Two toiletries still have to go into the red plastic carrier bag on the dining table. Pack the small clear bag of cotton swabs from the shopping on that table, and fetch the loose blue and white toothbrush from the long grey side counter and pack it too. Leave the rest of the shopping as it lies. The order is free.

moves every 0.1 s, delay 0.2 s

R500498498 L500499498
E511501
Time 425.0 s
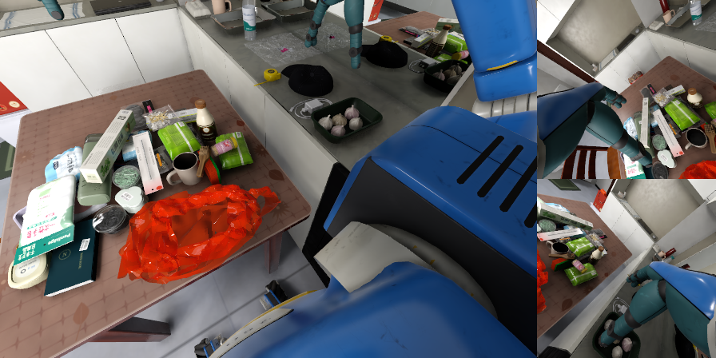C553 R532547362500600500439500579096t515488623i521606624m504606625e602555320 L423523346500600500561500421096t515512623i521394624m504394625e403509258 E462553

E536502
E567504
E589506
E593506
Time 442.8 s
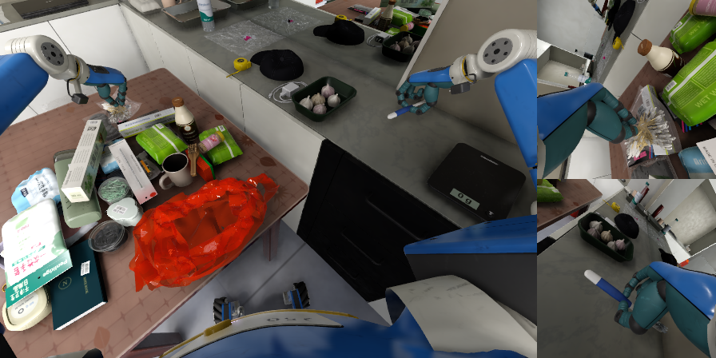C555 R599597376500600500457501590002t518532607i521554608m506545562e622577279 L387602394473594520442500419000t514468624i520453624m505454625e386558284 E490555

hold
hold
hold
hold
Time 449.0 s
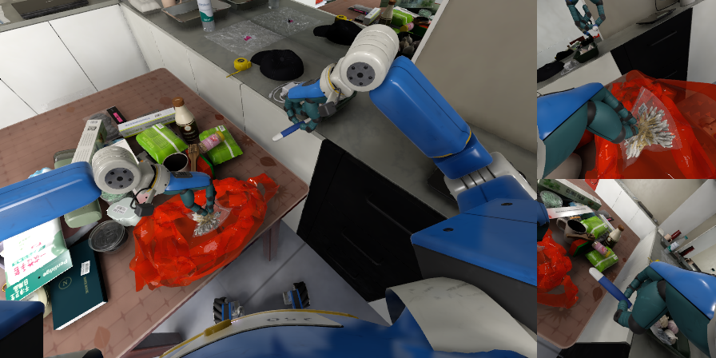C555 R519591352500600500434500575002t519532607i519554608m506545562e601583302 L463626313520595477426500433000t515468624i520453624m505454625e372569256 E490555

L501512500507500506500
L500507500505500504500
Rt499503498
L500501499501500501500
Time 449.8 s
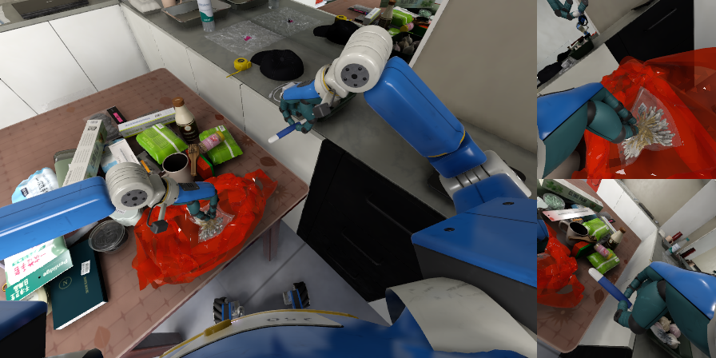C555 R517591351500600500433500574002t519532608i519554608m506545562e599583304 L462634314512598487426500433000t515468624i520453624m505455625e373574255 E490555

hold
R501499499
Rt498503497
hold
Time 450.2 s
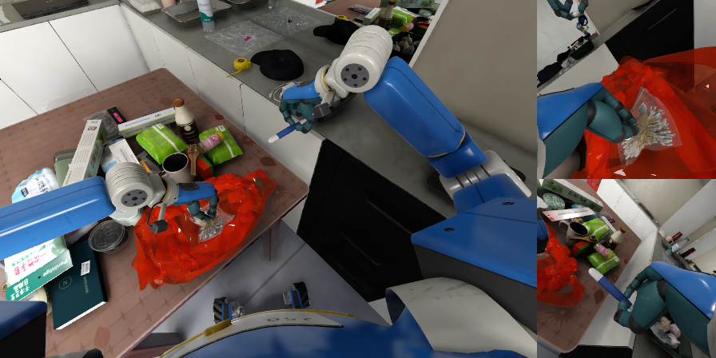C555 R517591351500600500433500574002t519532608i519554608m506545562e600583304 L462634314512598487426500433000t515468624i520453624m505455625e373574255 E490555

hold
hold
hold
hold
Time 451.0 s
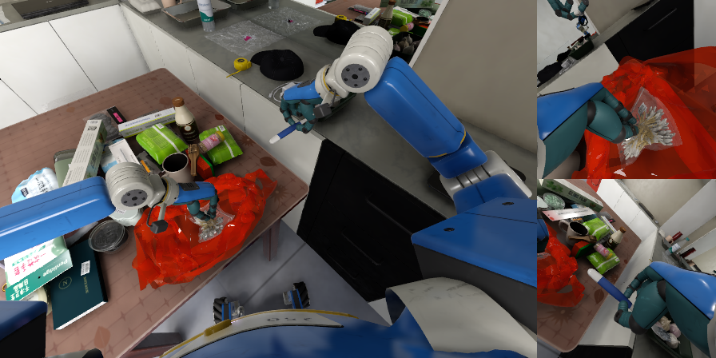C555 R517591351500600500433500574002t518532607i519554608m506545562e600583303 L462634314512598487426500433000t515468624i520453624m505455625e373574255 E490555

hold
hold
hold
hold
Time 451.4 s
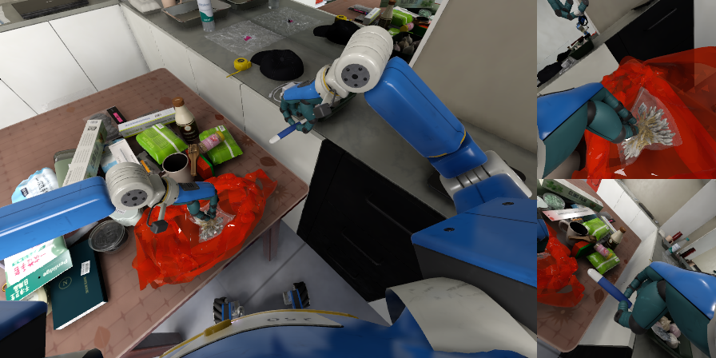C555 R517591351500600500433500574002t518532607i519554608m506545562e600583303 L462634314512598487426500433000t515468624i520453624m505455625e373574255 E490555

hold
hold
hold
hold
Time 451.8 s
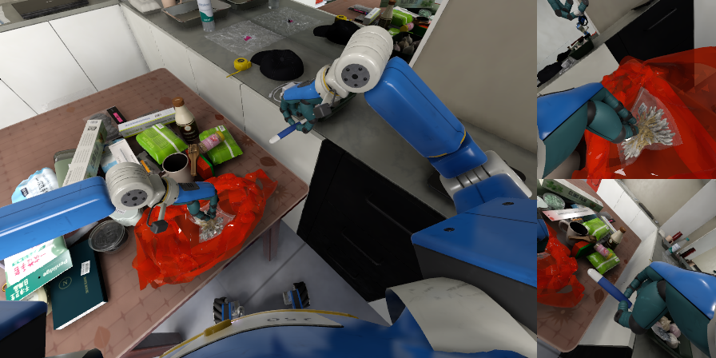C555 R517591351500600500433500574002t518532607i519554608m506545562e600583303 L462634314512598487426500433000t515468624i520453624m505455625e373574255 E490555

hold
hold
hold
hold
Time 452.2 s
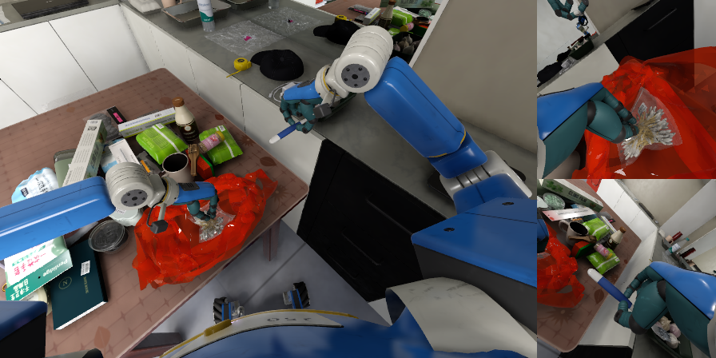C555 R517591351500600500433500574002t518532607i519554608m506545562e600583303 L462634314512598487426500433000t515468624i520453624m505455625e373574255 E490555

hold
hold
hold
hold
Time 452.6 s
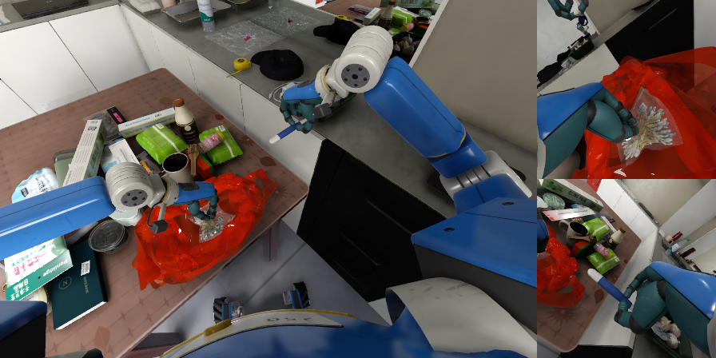C555 R517591351500600500433500574002t518532607i519554608m506545562e600583303 L462634314512598487426500433000t515468624i520453624m505455624e373574255 E490555

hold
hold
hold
Rt498503497
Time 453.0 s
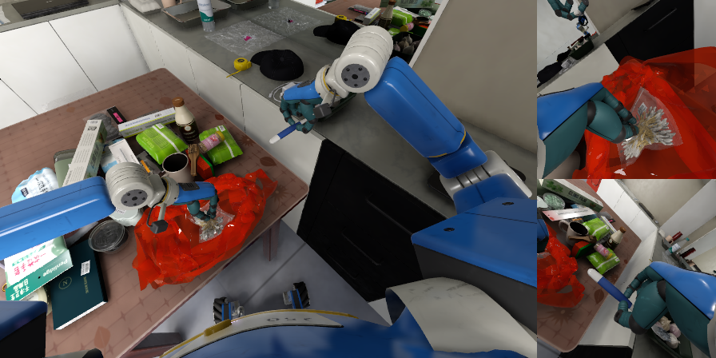C555 R517591351500600500433500574002t518532607i519554608m506545562e600583303 L462634314512598487426500433000t515468624i520453625m505455624e373574255 E490555

hold
hold
hold
hold
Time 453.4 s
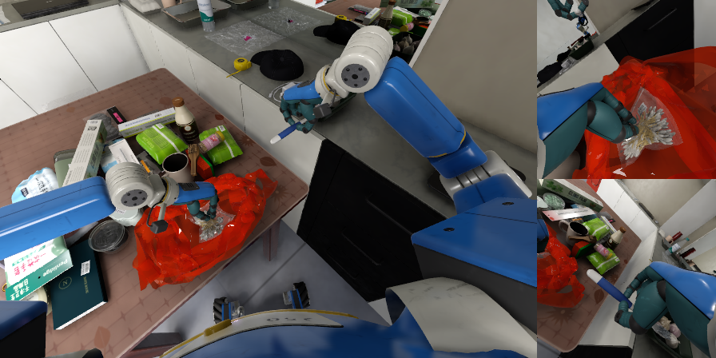C555 R517591351500600500433500574002t517532607i519554608m506545562e600583303 L462634314512598487426500433000t515468624i520453625m505455624e373574255 E490555

hold
hold
hold
hold
hold
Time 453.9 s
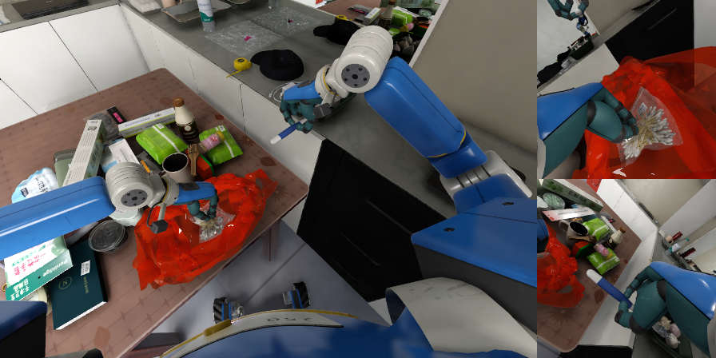C555 R517591351500600500433500574002t517532607i519554608m506545562e600583303 L462634314512598487426500433000t515468624i520453625m505455624e373573255 E490555

hold
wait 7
Lt501493498i501499500m499494501
Lt500507500i501482502m499481502
Lt500516500i501472501m499472501
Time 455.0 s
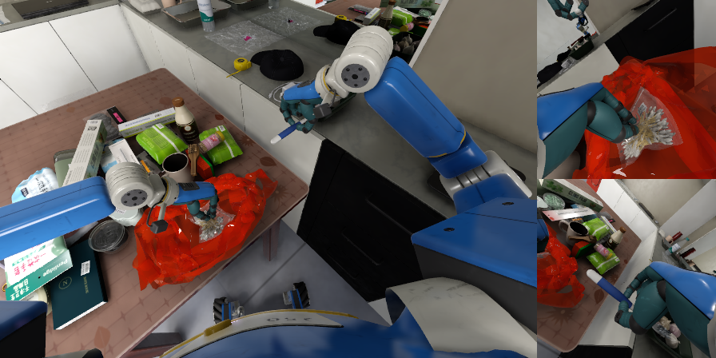C555 R517591351500600500433500574002t517532607i519554608m506545562e600583303 L462634314512598487426500433000t515468624i520453625m505455624e373573255 E490555

Lt500518500i500473500m500476500
Lt500514500i500480498m500480499
Li500492499m500482499
Lt500502500m500486499
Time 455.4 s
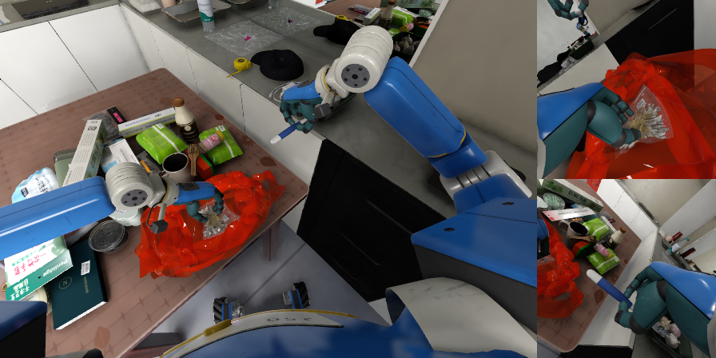C555 R517591351500600500433500574002t517532607i519554608m506545562e600583303 L462634314512598487426500433034t515480624i521429626m504432625e373574255 E490555

Lt500499500i500501500m500490499
hold
L500497499i500503500m500498501
L499491500499500499500m500500501
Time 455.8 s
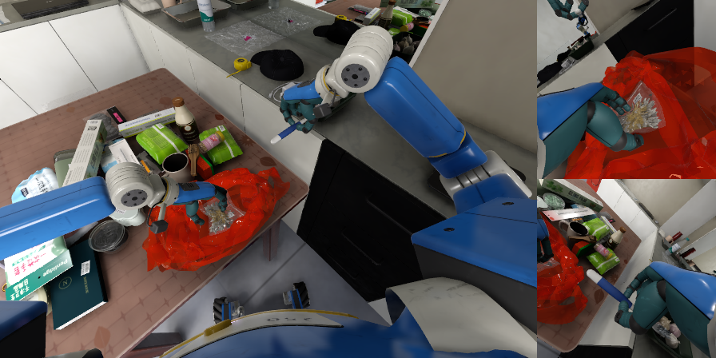C555 R517591351500600500433500574002t517532607i519554608m506545562e600583303 L462634314512598487426500433053t515486624i521420625m504416624e373574255 E490555

L499483501498500499500m500502501
L499476501498500498500m500503501
L499471501498500498500m500504501
L499472500497500498500m500505501
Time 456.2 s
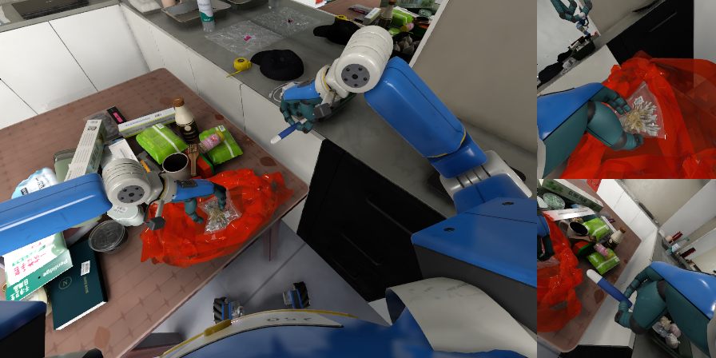C555 R517591351500600500433500574002t517532607i519554608m506545562e600583303 L462631314513598486426500433051t515485624i521422625m504415624e372572256 E490555

L499477500498500498500i500499500
L499487500m500503500
L500495500
hold
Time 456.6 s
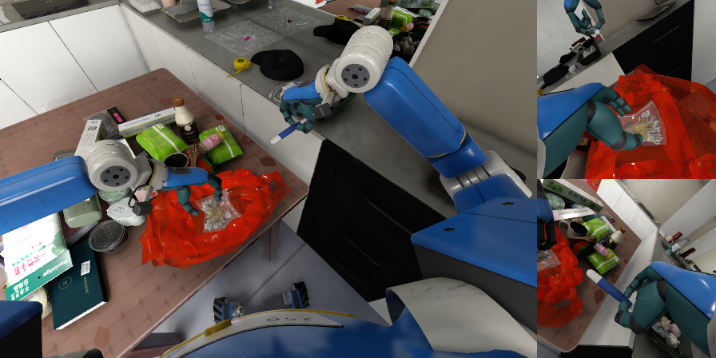C555 R517591351500600500433500574002t517532607i519554608m506545562e600583303 L461619315516597483426500433048t515485624i521422625m504420626e371566256 E490555

hold
hold
hold
hold
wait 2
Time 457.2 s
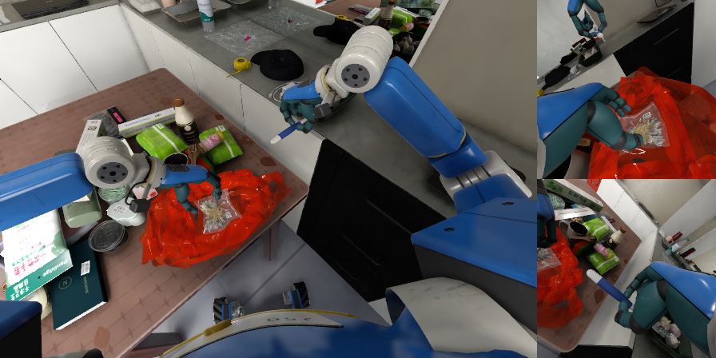C555 R517591351500600500433500574002t517532607i519554608m506545562e600583303 L461619315516597482426500433048t515485624i521422625m504422625e371566256 E490555

hold
hold
hold
hold
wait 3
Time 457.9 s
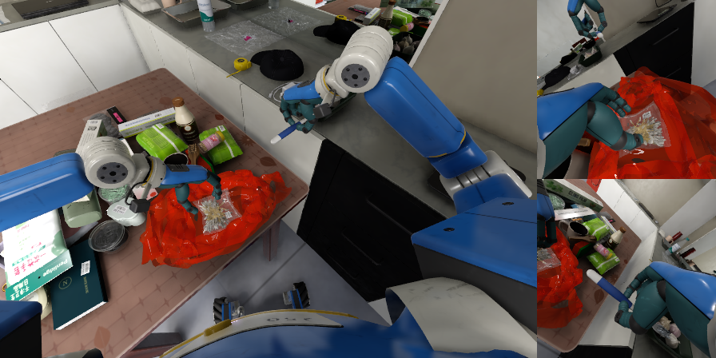C555 R517591351500600500433500574002t517532607i519554608m506545562e600583303 L461619315516597482426500433048t515485624i521422625m504422625e371566256 E490555

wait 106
L499489500
R499499498 L497478501
R492500494500501500500 L492467504501500501500e496478501
R482502488500502500500 L485461505502501502500
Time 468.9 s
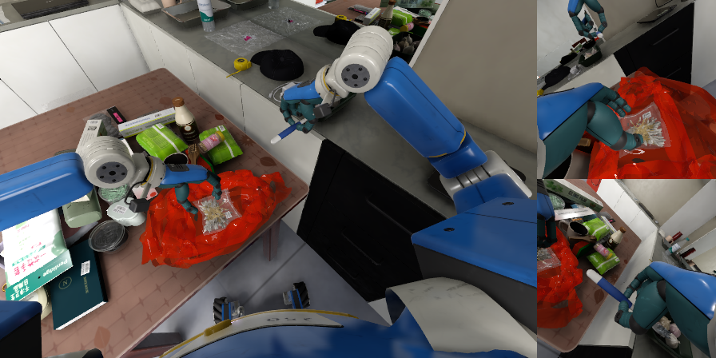C555 R517591351500600500433500574002t517532607i519554608m506545562e600583303 L461618315516597482426500433048t515485624i521422625m504422625e371565256 E490555

R471503480501503500500 L474463508503501503500
R463504475500504500500 L463469510503500503500
R458505472500505500500 L456478511502500502500
R455506470500505500500 L452486511502500502500
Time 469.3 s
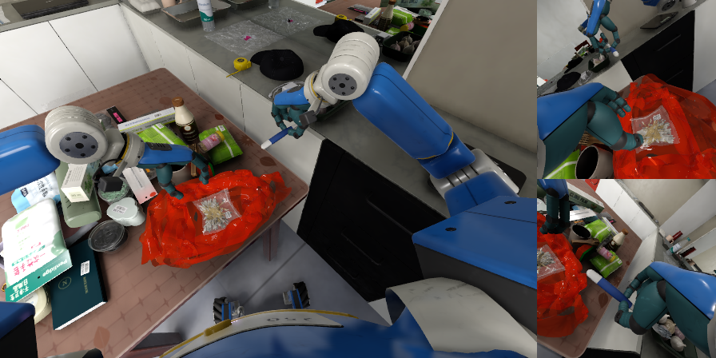C555 R510592347500600500435500576002t517532607i519554608m506545562e595585306 L454603318513598485425500434048t515485624i521422625m504422625e368555254 E490555

R455506470500504500500 L450490511502500502500
R455506470500504500500 L450490511503500502500
R456508470500505500500 L452490511502500502500
R457510470500505500500 L453489511502500502500
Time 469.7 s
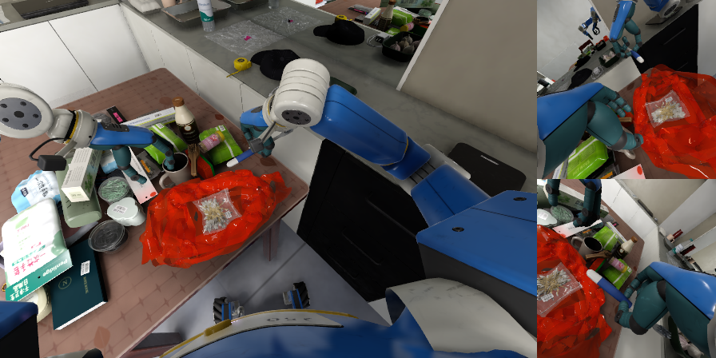C555 R489596334500600500441500581002t517532607i519554608m506545562e574588314 L432596324510599489425500434048t515485624i521422625m504422625e365546244 E490555

R460515472500504500500 L458490510502500502500
R464522475500504501500 L464492508502500502500
R474530481500503501500 L474494506501500502500e500495499
R484536488 L483495504501500502500e500497500
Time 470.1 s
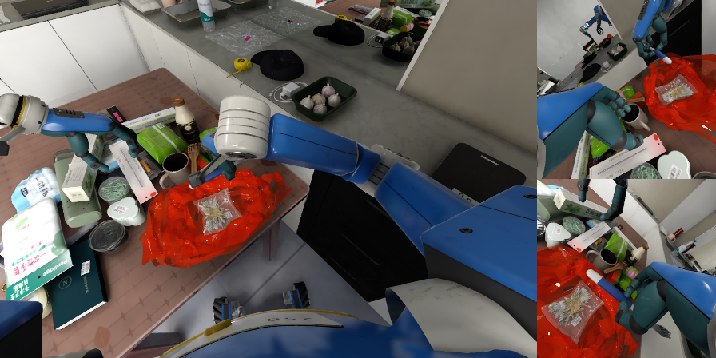C555 R471602322501600500447500585002t517532607i519554608m506545562e556592315 L413592329508599492425501434048t515485624i521422625m504422625e365545240 E490555

R493540494 L493496502e500500501
R499541498 Le500501501
R502538499
R502532499
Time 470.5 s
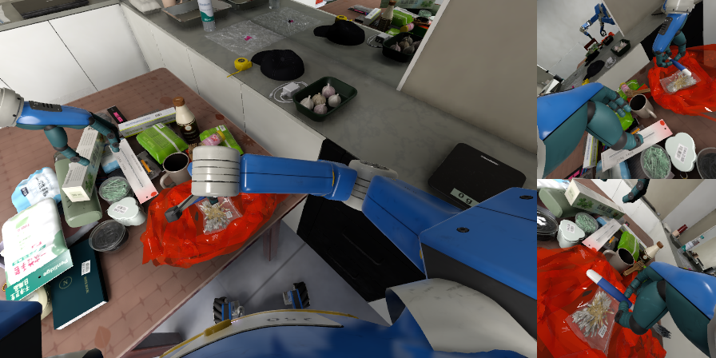C555 R465616318500600500449500586002t517532607i519554608m506545562e555597311 L406591331506600493425500434048t515485624i521422625m504422625e365544240 E490555

R501527499 L501498499
R501523500
R501519499
R501515499
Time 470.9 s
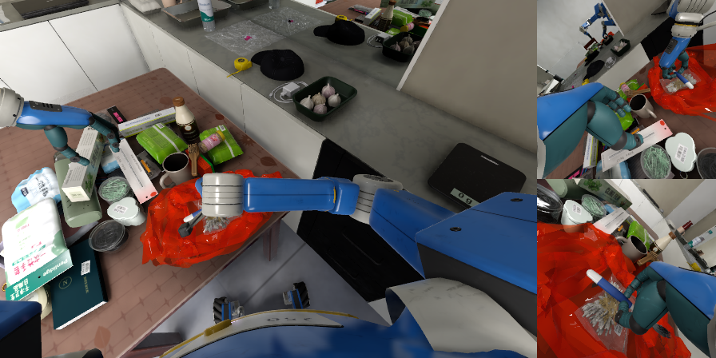C555 R465630317500600500449500586002t517532607i519554608m506545562e559602306 L406591331506600493425500434048t515485624i521422625m504422625e365543240 E490555

R501508499500501500500
R501502500
hold
hold
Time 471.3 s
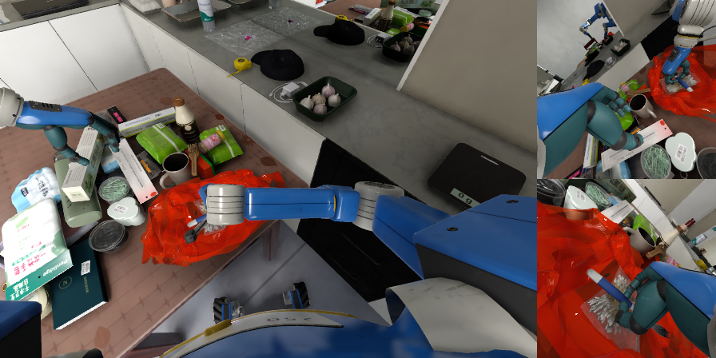C555 R465637317500600500449500586002t517532607i519554608m506545562e560605304 L406591331506600493425500434048t515485624i521422625m504422625e365543240 E490555

Rt501506496i502491495
hold
hold
R501498500 L502498500
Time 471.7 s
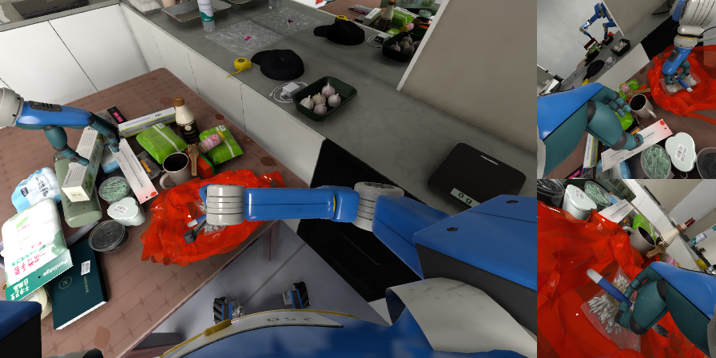C555 R465638317500600500449500586002t517533607i521554608m506545562e560605304 L406591331506600493425500434048t515485624i521422625m504422625e365543240 E490555

hold
hold
hold
hold
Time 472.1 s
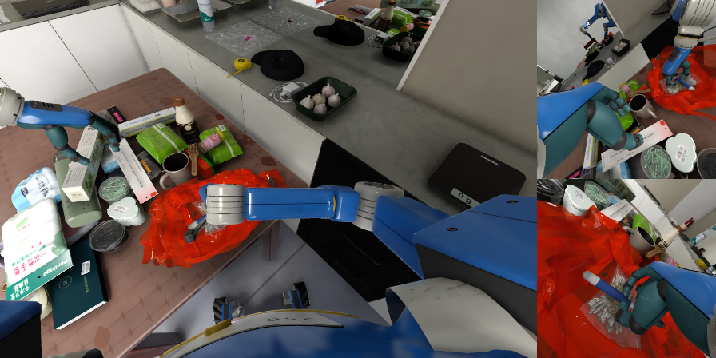C555 R465637318500600500449500586002t518533607i522554608m506545562e560605304 L406591331506600493425500434048t515485624i521422625m504422625e365544241 E490555

hold
Rt500507496i498490495
hold
hold
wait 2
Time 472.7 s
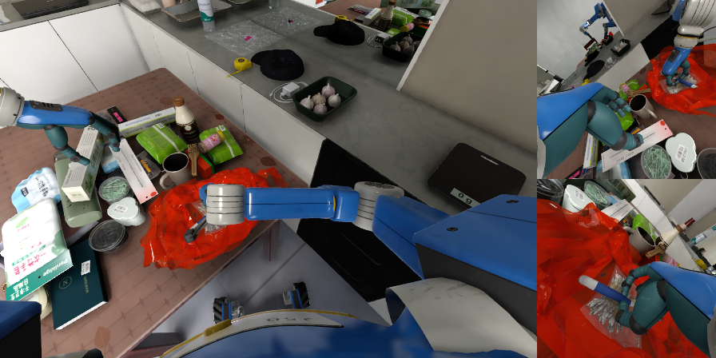C555 R465637318500600500449500586001t517533608i525552608m506545562e560605304 L406591331506600493425500434048t515485624i521422625m504422625e365544241 E490555

hold
hold
hold
hold
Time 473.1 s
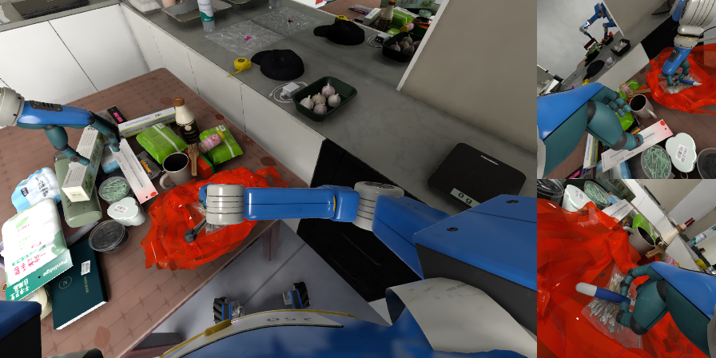C555 R465637318500600500449500586001t516533608i525552608m506545562e560605304 L406591331506600493425500434048t515485624i521422625m504422625e365544241 E490555

hold
hold
hold
hold
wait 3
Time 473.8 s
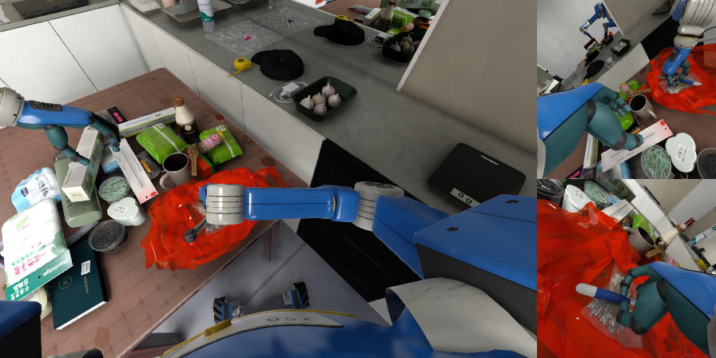C555 R465637318500600500449500586000t516533608i525552608m506545562e560605304 L406591331506600493425500434048t515485624i521422625m504422625e365544241 E490555

hold
hold
Rt503508496
Rt503506497i495494496m500499502
Rt502500498i494503499m500499505
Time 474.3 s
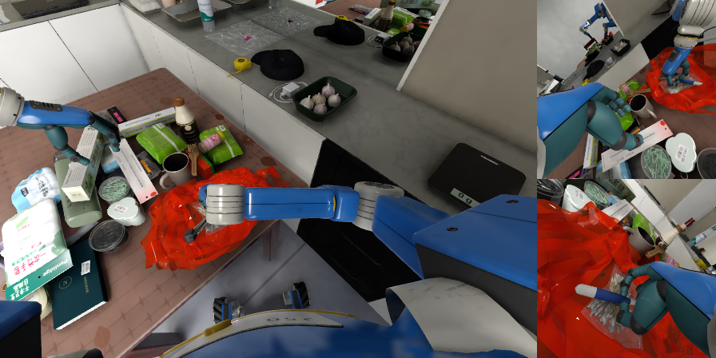C555 R465637318500600500449500586000t515533608i525552608m506545562e560605304 L406591331506600493425500434048t515485624i521422625m504422625e365544241 E490555

Rt502494499i494513499m500497508
Rt501492499i497515499m500500507
Rt501492499i497515499m500500506
Rt500495500i498507500m500501505
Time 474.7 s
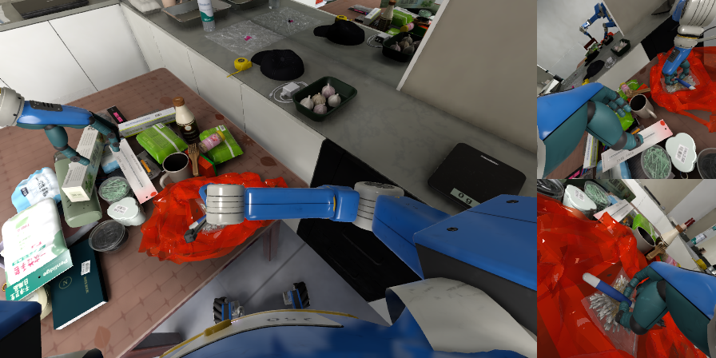C555 R465637318500600500449500586006t517530607i519560608m506543569e560605304 L406591331506600493425500434048t515485624i521422625m504422625e365544241 E490555

Rt500498500i499502500
hold
R501493499
R501484499
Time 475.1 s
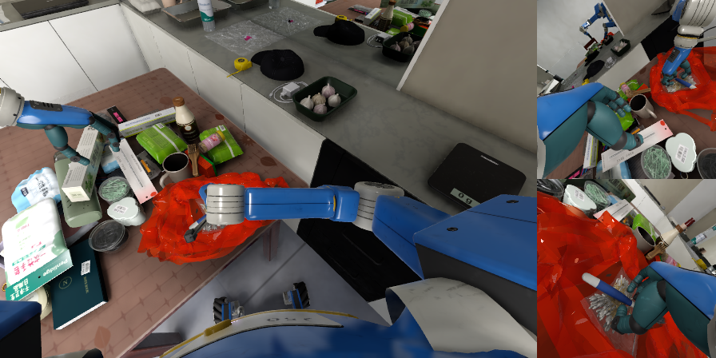C555 R465637318500600500449500586018t517524606i517570608m506544574e560605304 L406591331506600493425500434048t515485624i521422625m504422625e365544241 E490555

R501474499
R501466499
R502457500e490484514
R503451501
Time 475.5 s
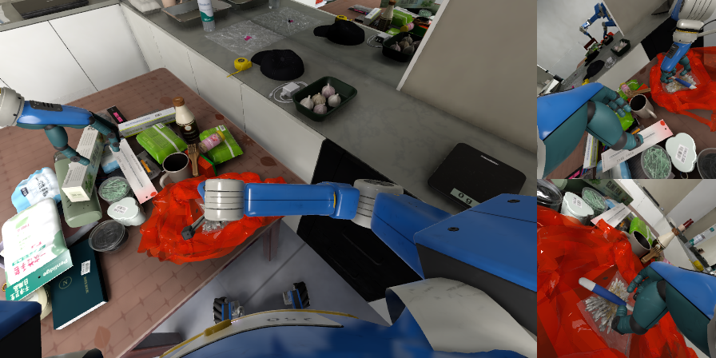C555 R465632318500600500449500586018t517524606i517570608m506544575e559603305 L406591331506600493425500434048t515485624i521422625m504422625e365544241 E490555

R508450506
R516452512
R525458519
R531466524
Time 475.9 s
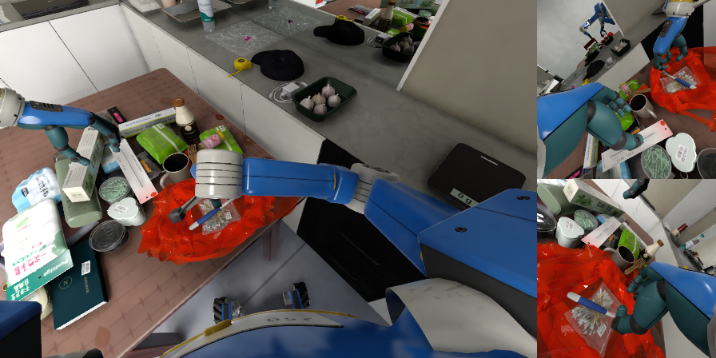C555 R466613319500600500449500586018t517524606i517570608m506544575e555597311 L406591331506600493425500434048t515485624i521422625m504422625e365544241 E490555

R535474528
R536480529
R533485526
R527488521
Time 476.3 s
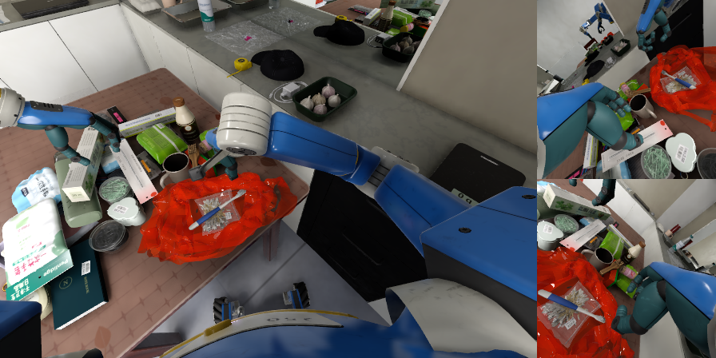C555 R480597330500600500449500586018t517524606i517570608m506544575e567590315 L406591331506600493425500434048t515485624i521422625m504422625e365544241 E490555

R521491516
R515493511e514492501
R509495506e509494501
hold
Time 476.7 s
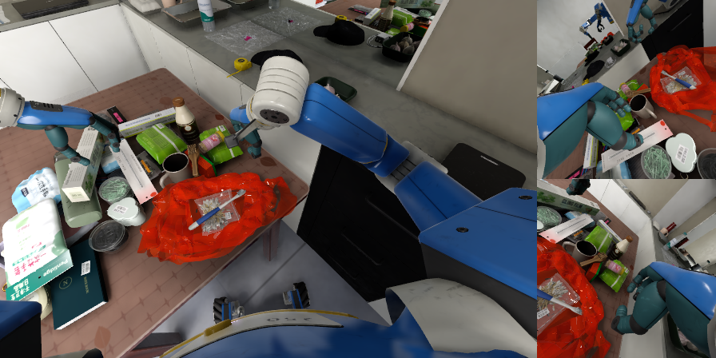C555 R489593338500600500449500586018t517524606i517570608m506544575e574588314 L406591331506600493425500434048t515485624i521422625m504422625e365544240 E490555

hold
hold
hold
hold
